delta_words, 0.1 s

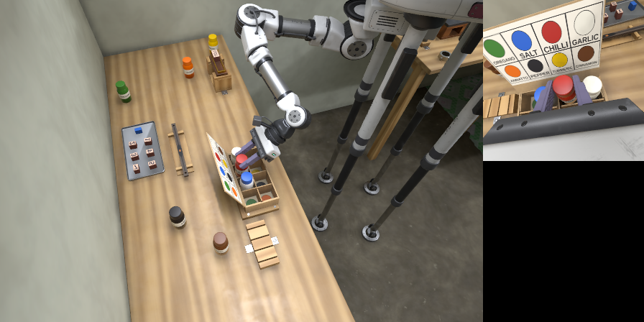R -3 840 584, -75 62 -24, -30 1 95, 36. Base. Camera 1755, 0 82 57, 100 0 0

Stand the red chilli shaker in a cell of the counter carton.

R down 20 tipaway 0 close 36
